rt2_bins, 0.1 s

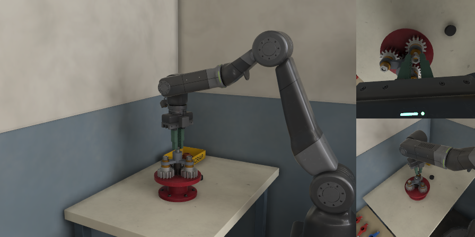R 584 -110 967, 0 0 -100, -47 -88 0, 16. Base. Camera 103 1085 1347, 36 -91 -21, -93 -37 -1

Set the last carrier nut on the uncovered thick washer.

0 128 128 127 128 128 128 255 128 128 128
